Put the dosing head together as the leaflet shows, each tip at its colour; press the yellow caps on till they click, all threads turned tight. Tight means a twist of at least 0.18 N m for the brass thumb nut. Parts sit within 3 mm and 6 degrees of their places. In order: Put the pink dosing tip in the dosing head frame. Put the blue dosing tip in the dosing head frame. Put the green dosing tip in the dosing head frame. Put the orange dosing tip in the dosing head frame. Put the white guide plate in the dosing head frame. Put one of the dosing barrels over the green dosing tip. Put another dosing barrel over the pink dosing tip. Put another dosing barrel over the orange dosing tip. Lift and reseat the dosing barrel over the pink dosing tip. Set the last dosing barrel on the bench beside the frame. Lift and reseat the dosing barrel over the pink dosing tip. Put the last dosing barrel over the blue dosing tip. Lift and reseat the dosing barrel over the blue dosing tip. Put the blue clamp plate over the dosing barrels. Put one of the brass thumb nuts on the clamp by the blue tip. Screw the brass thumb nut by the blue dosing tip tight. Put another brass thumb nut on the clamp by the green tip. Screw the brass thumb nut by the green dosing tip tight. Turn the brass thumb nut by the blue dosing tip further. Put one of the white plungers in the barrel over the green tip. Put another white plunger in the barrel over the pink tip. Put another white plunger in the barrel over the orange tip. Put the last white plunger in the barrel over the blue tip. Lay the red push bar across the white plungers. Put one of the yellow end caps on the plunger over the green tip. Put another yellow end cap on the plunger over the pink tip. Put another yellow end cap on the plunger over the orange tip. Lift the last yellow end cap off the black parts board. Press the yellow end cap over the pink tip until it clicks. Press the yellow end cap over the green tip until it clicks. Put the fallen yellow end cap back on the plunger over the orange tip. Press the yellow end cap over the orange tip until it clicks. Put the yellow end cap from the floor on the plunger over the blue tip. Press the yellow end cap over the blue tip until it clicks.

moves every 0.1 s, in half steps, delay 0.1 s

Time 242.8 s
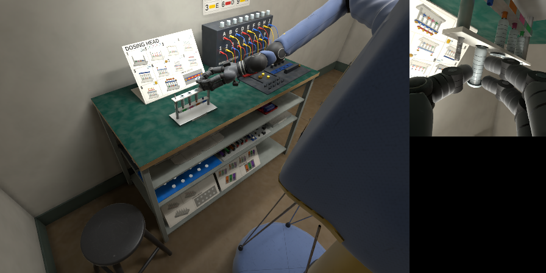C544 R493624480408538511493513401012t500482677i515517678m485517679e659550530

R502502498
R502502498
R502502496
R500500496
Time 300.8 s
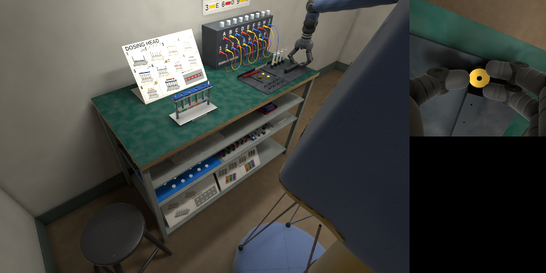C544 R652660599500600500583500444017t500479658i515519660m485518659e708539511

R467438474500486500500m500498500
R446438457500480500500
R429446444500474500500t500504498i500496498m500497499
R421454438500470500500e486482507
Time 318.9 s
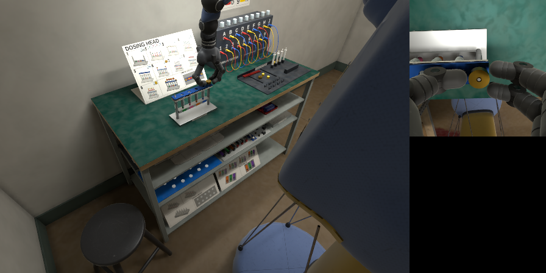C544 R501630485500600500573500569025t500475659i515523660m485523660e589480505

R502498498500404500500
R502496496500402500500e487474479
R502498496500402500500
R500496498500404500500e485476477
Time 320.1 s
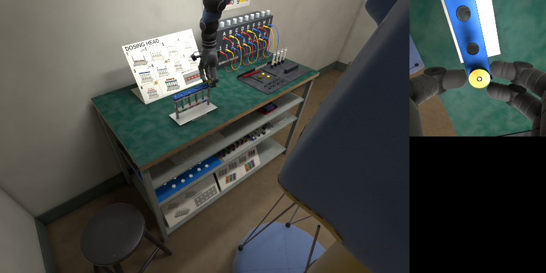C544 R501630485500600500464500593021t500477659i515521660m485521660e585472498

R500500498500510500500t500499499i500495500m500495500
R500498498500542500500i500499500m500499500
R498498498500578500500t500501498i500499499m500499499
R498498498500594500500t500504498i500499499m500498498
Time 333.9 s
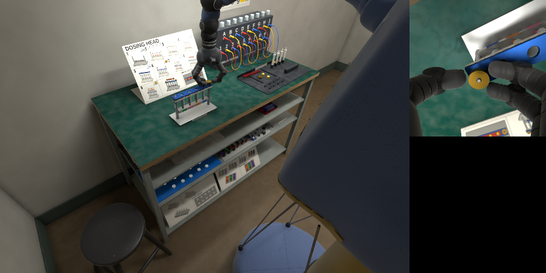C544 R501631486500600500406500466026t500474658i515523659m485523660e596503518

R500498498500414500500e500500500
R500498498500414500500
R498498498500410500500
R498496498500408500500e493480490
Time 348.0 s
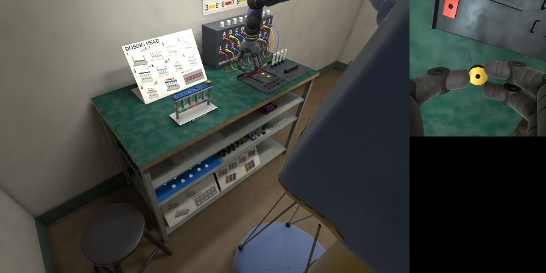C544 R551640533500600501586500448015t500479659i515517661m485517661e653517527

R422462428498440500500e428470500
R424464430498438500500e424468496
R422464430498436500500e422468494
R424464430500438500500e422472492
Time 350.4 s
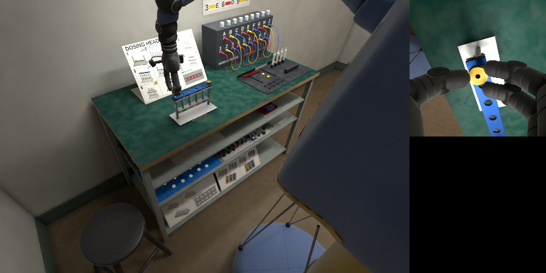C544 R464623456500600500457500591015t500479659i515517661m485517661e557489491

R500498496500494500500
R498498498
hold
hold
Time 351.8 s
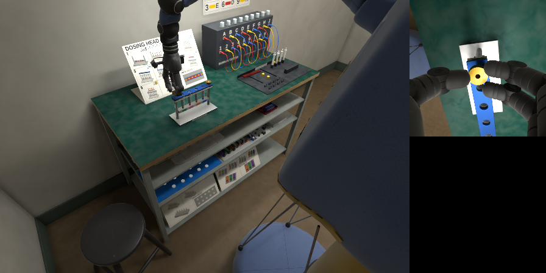C544 R464625456499600497455502589015t500479659i515517661m485517661e558491494

hold
hold
R500498496
R500500496
R500506496
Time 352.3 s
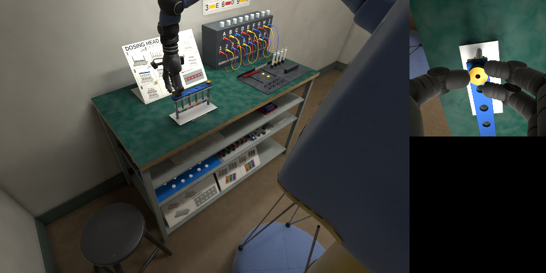C544 R464625456499600497455502589015t500479659i515517661m485517661e558492494

R500510498
R500510498
R500504496
R502500496
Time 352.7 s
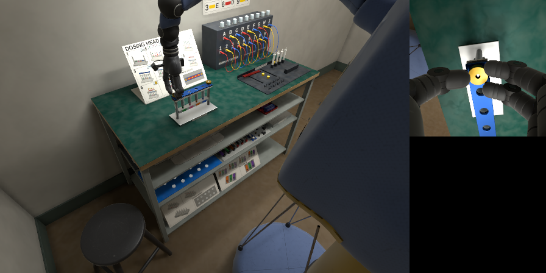C544 R464628456499600497455503589015t500479659i515517661m485517660e557493494

hold
hold
R500498498
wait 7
Rt500503499i500496498m500497499
Rt500501500i500499500m500499500
Rt500499500i500501500m500501500
Rt500497500i500503500m500503500
Rt500496500i500504500m500504500
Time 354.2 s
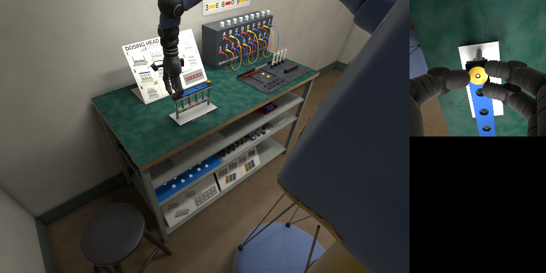C544 R464628456499600497455502589017t500478659i515518661m485518660e558493494

Rt500494500i500508500m500507500
Rt500492500i500511499m500510500
Rm500509500
Ri500505499
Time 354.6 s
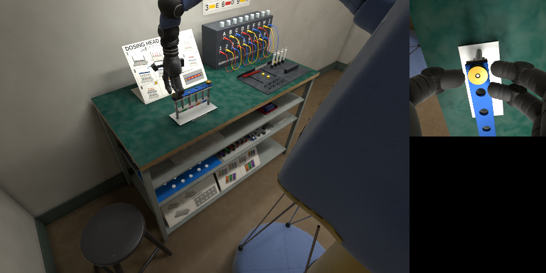C544 R464628456499600497455502589035t500470659i515528660m485527660e558493494

hold
hold
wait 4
R500498496502496500500
R500498498502492498500
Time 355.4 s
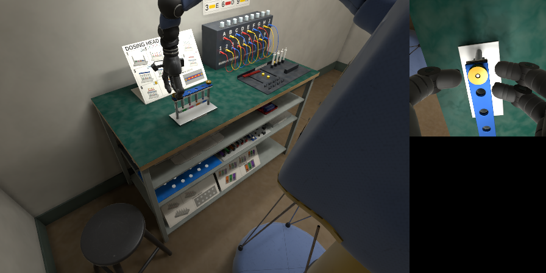C544 R464628456499600497455502589038t500469659i515530660m485530660e557493494

R506498502502488498500
R514498509504488498500
R523502515504490500500
R527506518502492500500
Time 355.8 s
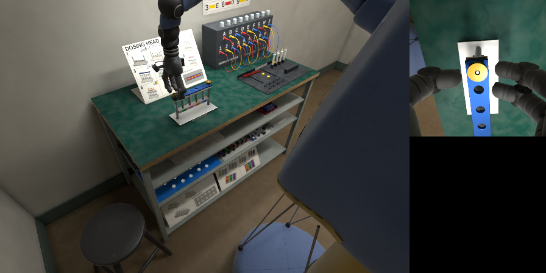C544 R466628458500600499447501585038t500469659i515530660m485530660e559491494

R519508513
R510510505
R504508500
R500504498
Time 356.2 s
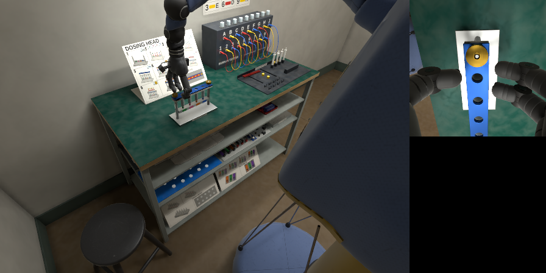C544 R469630461500600499445500584038t500469659i515530660m485530660e560492496

hold
hold
Rt500502500i500499500m500499500
Rt500507500i500495500m500495500
Rt500506500
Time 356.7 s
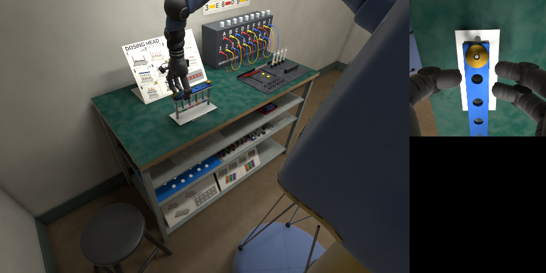C544 R469631461500600499445500584037t500470659i515529660m485529660e560492496

Ri500495500m500495500
Rt500502500i500495500m500495500
Ri500495500m500495500
Rt500502500i500495500m500495500
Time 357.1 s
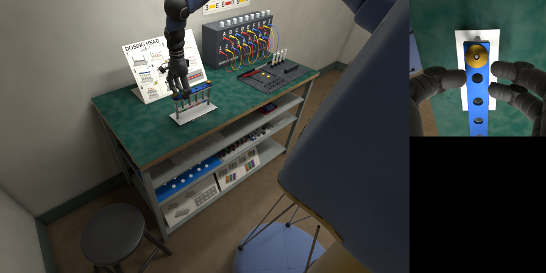C544 R469631461500600499445500584025t500475659i515523660m485523660e560492496

Rt500503500i500495500m500495500
Rt500504500i500495500m500495500
Rt500504500i500495500m500495500
Rt500504500i500495500m500495500
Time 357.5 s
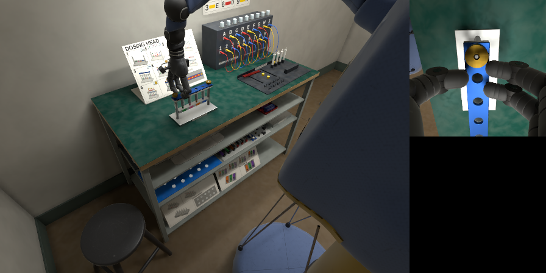C544 R469631461500600499445500584016t500479659i515517660m485517660e560492496

Rt500504500i500495500m500495500
Rt500504500i500495500m500494500
Rt500505500i500500499m500494500
Rt500505499i500501499m500495499
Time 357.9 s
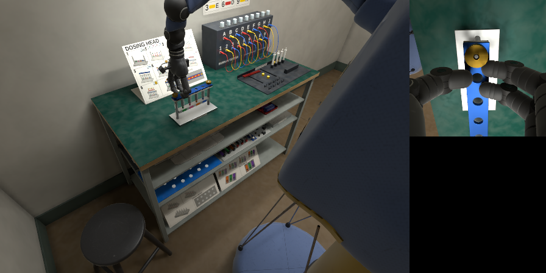C544 R469631461500600499445500584006t500483659i515513661m485511661e560492496

Rt500505499
Rt500505499m500498500
Rt500504500
Rt500500499i500499500
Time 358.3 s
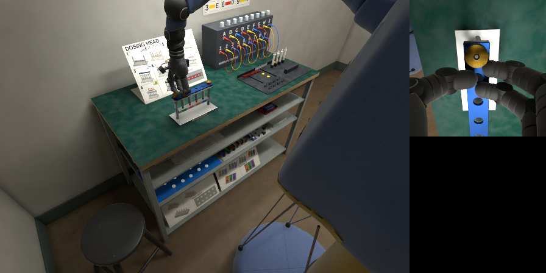C544 R469631461500600499445500584000t500489659i515514660m485507660e560492496

Rt500500499i500498499m500499499
Rt500500498i500497499m500498498
Rt500502499i500496499m500497499
Rm500498499
Ri500497499
Rt500499500i500500499m500502500
R502496496t500491502i500506500m500511501
R502494498t500483502i500512500m500519501
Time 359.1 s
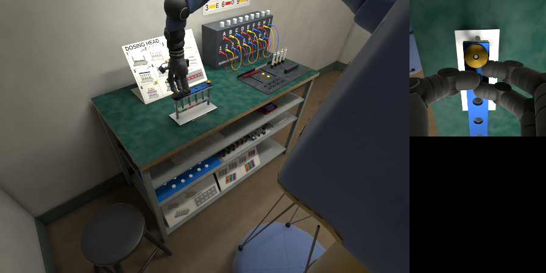C544 R469631461500600499445501584000t500489658i515514660m485508659e560492496

Rt500482502i500513500m500519501
R500494498t500488501
R500494496t500495500
Rt500499499
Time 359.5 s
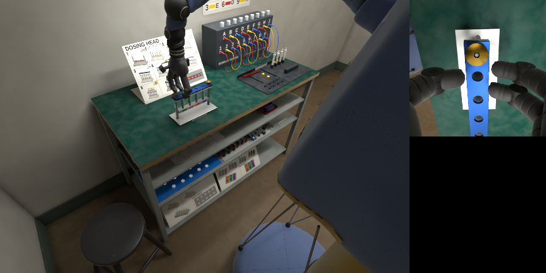C544 R470630461500600499445500584032t500472659i515527660m485526660e561492496

R500496496
R496496494
R492498492
R489500487502500500500
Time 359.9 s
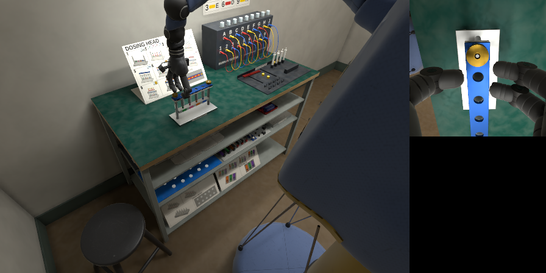C544 R469630460500600499445500584033t500472658i515527660m485527660e560492495

R483498481
R479498477
R479498479
R485498485
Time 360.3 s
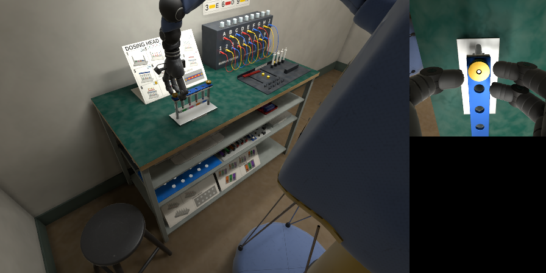C544 R465630456500600500445500584033t500472658i515527660m485527660e555492492

hold
hold
Rt500502500i500499500m500499500
R500496496500502500500t500506500i500495500m500495500
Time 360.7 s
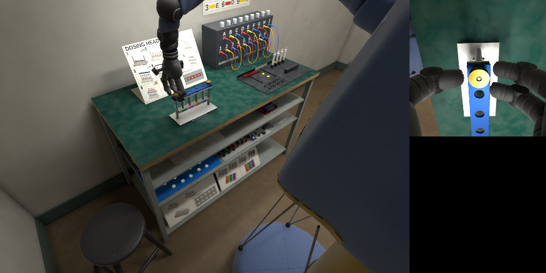C544 R464630456500600500445500584032t500472658i515527660m485526660e555492492

hold
R498498498500502500500i500495500m500495500
R498498498500510500500t500502500i500495500m500495500
R500498496500544500500t500502500i500495500m500495500
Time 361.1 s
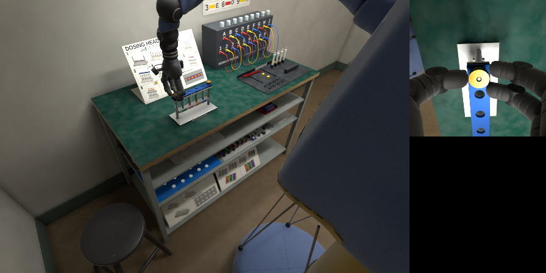C544 R464630456500600500449500586021t500477659i515521660m485521660e555493492

R500498496500578500500t500497500i500495500m500495500
R498498498500592500500i500495500m500499499
R498500498502596500500t500501500i500500499m500499499
R498500496502598500500t500504499i500499499m500498498e497536514
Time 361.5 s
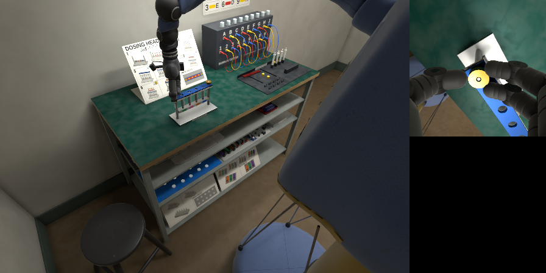C544 R463630456500600500512500599020t500475659i515517660m485518660e556500496

R498498496500598500500t500506497i500499498m500496498
R498498496500598500500t500505498i500498499
R500500498502598500500i500497499m500495499
R500498498502596500500
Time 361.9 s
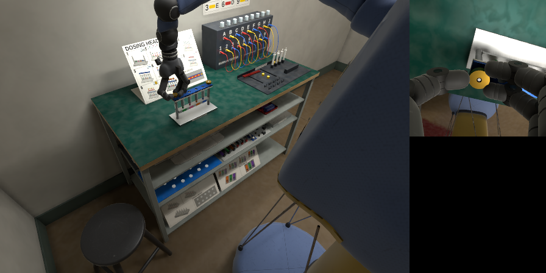C544 R463630456500600500577500564016t500479658i515517659m485518660e556508500

R500498498500598500500i500497499m500495498e499532510
R500498498500598500500
R500498498502598500500
R500498498502598500500
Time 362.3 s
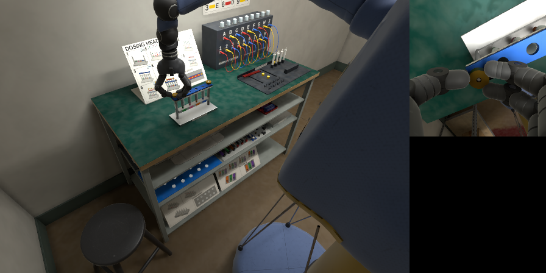C544 R463630456500600500600500494016t500479658i515517659m485517660e557515502

R500498498500598500500
R498498498500598500500
R500498498502594500500e498524504
R500498498502590500500
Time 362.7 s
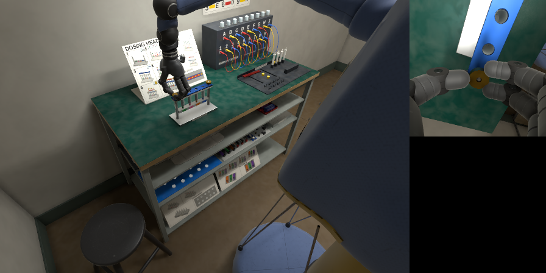C544 R463630456499600500570500428016t500479658i515517659m485517660e558521504

R500498498500590500500e496494496
R500498498500586500500e498486496
R500498498500584500500
R500498498500586500500e500518504
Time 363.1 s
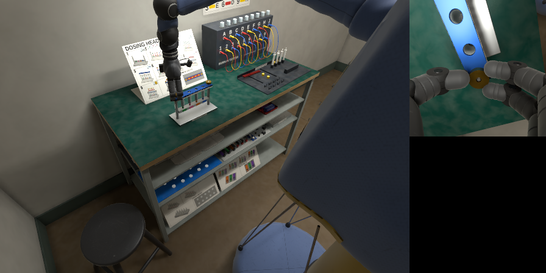C544 R464630456499600500509500400016t500478658i515517659m485517660e558521505

R500498498500586500500e494490494
R500498496500586500500e494490494
R500498498500584500500
R500498498500584500500e502522506
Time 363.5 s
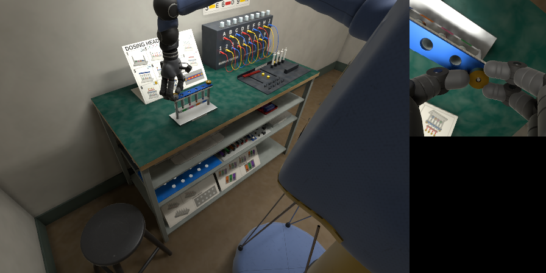C544 R464630456500600500446500416016t500478658i515516659m485517660e558521505

R500498498500584500500e496492496
R500498496500586500500e498488496
R500498496502592500500
R500498498500592500500e498516502
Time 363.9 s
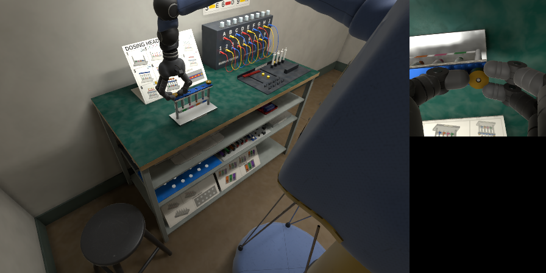C544 R464630456500600500405500468016t500478658i515516659m485517660e557521504

R500498498500588500500e500490498
R500498496500586500500e498494498
R500498496500588500500
R500498496500588500500
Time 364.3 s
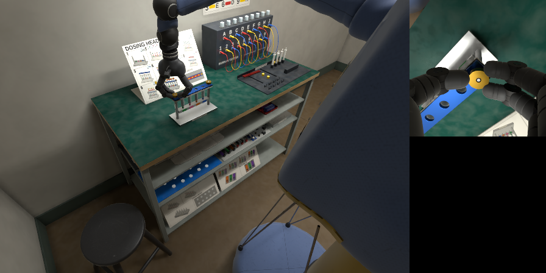C544 R464630456500600500406500534016t500478658i515516659m485517660e557522505

R500498496502562500500e498516502
R500498498502524500500
hold
R500498498500500500500
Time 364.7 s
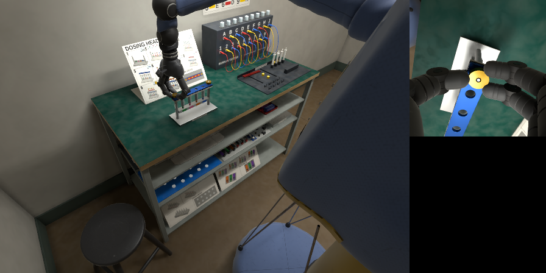C544 R464630456500600500419500559016t500478658i515516659m485517660e557523505

Rm500497499
Rt500501500i500499500m500499500e498498498
R500498496500496500500t500499500i500501500m500501500e500482496
R502498498500466500500t500498500i500502500m500502500e499462490
R502498498500432500500t500497500i500503500m500503500e501458490
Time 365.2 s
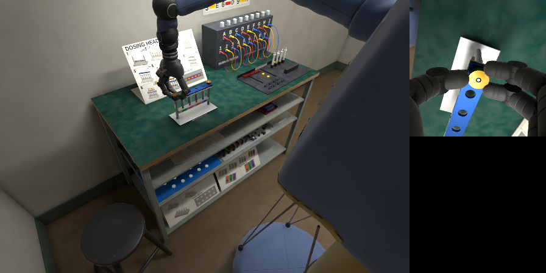C544 R464630456500600500416500555018t500477658i515517659m485518660e557518503

R500496498500414500500t500497500i500504500m500504500
R500498498500408500500
R500498498500406500500t500499500i500503500m500503500e497476490
R500498498498404500500
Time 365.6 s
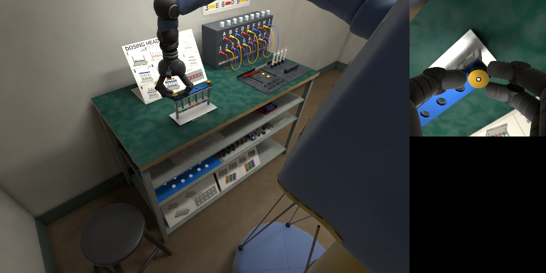C544 R464630456500600501400500492024t500474658i515521659m485522660e557511501

R500496498500402500500t500501500e497470488
R500498498500402500500
R498496498500404500500i500501500e495470484
R500498500500408498500
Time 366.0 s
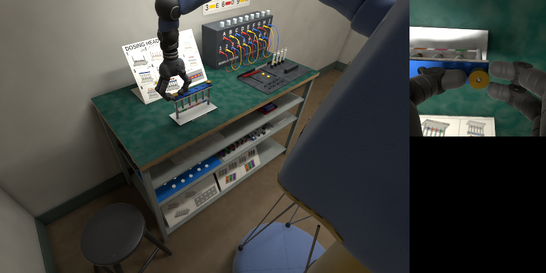C544 R464630456500600500433500426025t500475658i515523660m485523660e556504498

R498496498500414500500e496486492
R498496496500416500500
R500498498500412500500
R498498498500406500500
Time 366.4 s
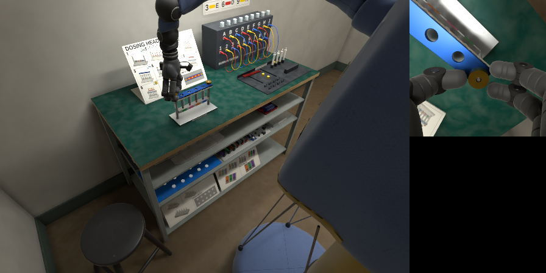C544 R464630456500600500495500400026t500475658i515523660m485523660e556499496

R498496498500404500500e491472479
R498496496500400500500
R498496496500402500500e491468475
R500498496500404500500
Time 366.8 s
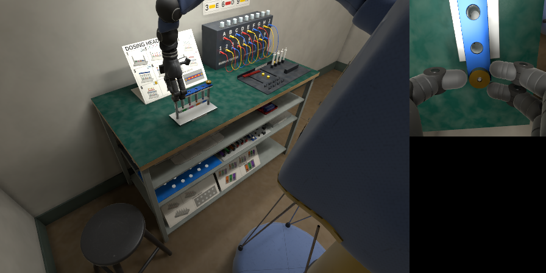C544 R463630456500600500564500423026t500475658i515523660m485523660e554492491

R500498498500402500500e491468473
R500498498500404500500
R500496494500402500500
R500496496500400500500e488466467
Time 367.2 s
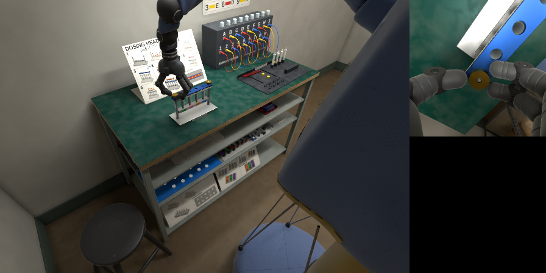C544 R463630456500600500599500488026t500475658i515523660m485523660e553484484

R500498496500398500500
R502498496500398500500
R502498496500400500500e486470461
R500496498500398500500
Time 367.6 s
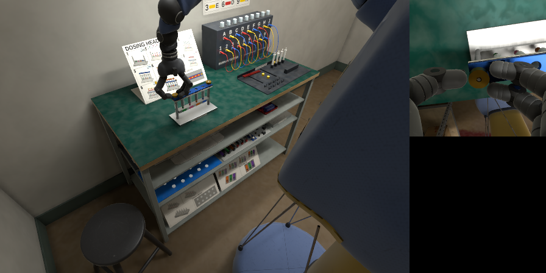C544 R463630456500600500579500562026t500475658i515523660m485523660e550475476

R502496496500398500500
R502498496500398500500e484472455
R502498498498398498500
R502496498498398498500
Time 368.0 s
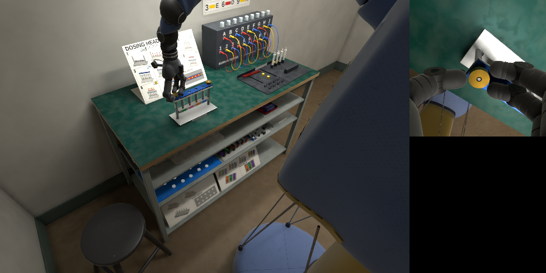C544 R464630455500600500511500599026t500475658i515523660m485523660e547468465

R500496500500402500500
R502498498500434500500
R500496496500476500500
R500498498
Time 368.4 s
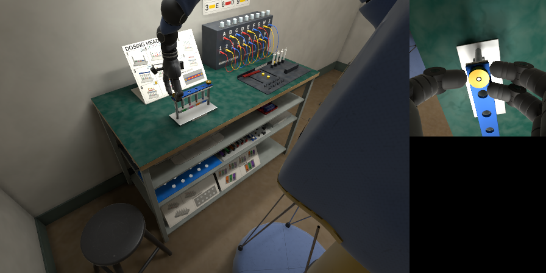C544 R464630455501600500454500589026t500475658i515523660m485523660e545464459

hold
hold
hold
hold
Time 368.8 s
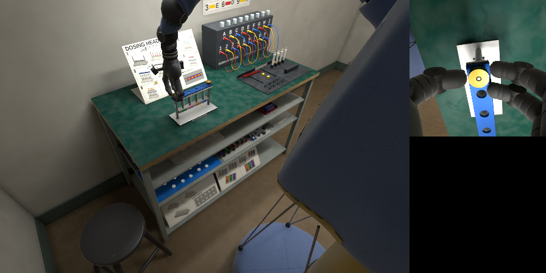C544 R464630455501600500454500589026t500475658i515523660m485523660e545464459

R498498496
hold
hold
Rt500503500i500498500m500497500
R500498498500502500500t500505500i500496500m500495500e501512516
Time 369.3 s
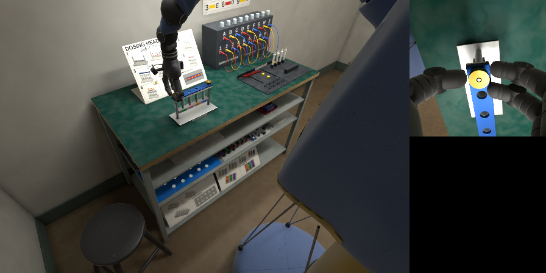C544 R464630455501600500454500589025t500476658i515523660m485523660e545464459

Rm500495500e505516526
R500498498500510500500t500499500i500496500m500495500e504520528
R498498496500544500500i500496501m500495500e516546567
R498498496502580500500i500496501m500500499e524576601
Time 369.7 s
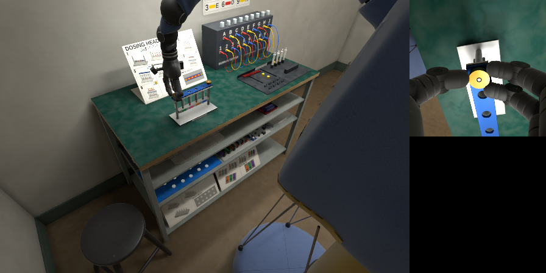C544 R463630455500600500469500595019t500477659i515519660m485519661e548469468

R500500498502598500500i500501500m500498499
R500500496502602500500t500502499i500500499m500497498
R498496494502600500500t500505498i500499498m500496498
R496496494502598500500t500506498i500497498m500495498
